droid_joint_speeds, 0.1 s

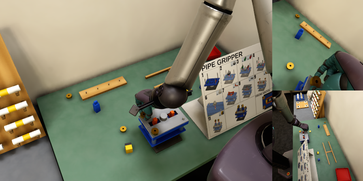R joints 14 53 34 128 44 -48 -36, 449 87 128, 0 1 -100, 99 -17 0, 8, tips 14 31 124, 15 63 124, 6 44 72, -10 41 63, -21 39 57. Torso joints 825. Camera 64 432 807, 53 -43 -73, -63 -78 0

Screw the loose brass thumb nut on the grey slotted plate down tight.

[-0.30, 0.24, 0.24, -0.64, 1.70, -0.79, 0.51, 1.00, -0.013, -0.017, 0.007, -0.008, 0.011, 0.006, 0.000, 0.001, -0.011, 0.000, -0.001, -0.012, 0.000, 0.000, 0.000, -0.003]
